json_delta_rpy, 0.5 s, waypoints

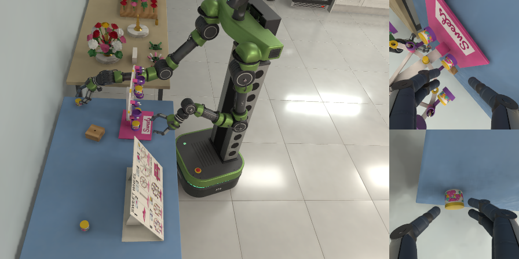R 855 -281 43, 72 20 -67, -27 96 0, 51, tips 0 -35 145, 12 34 146, -12 34 146. L 501 115 104, 78 -44 -45, 2 74 -67, 52, tips 0 35 145, 12 -34 146, -12 -34 147. Base. Camera 956 1343 1495, -35 -59 -73, -92 38 13

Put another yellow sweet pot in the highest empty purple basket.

{"right": {"position": {"x": 5.7, "y": 1.9, "z": -10.9}, "rotation": {"roll": -0.1, "pitch": 0.0, "yaw": 0.0}, "grip": 0.39, "thumb": {"thumb_x": 0.0, "thumb_y": 1.9, "thumb_z": 0.0}, "index": {"index_x": 0.0, "index_y": -2.0, "index_z": 0.0}, "middle": {"middle_x": 0.0, "middle_y": -1.9, "middle_z": 0.0}}, "left": {"position": {"x": 0.0, "y": 0.0, "z": -0.1}, "thumb": {"thumb_x": 0.0, "thumb_y": 0.0, "thumb_z": 0.7}, "index": {"index_x": 0.0, "index_y": -0.2, "index_z": 0.0}, "middle": {"middle_x": 0.0, "middle_y": -0.6, "middle_z": 0.0}}, "base": {"forward": 0.1, "left": -0.1, "turn_left": 0.0}}
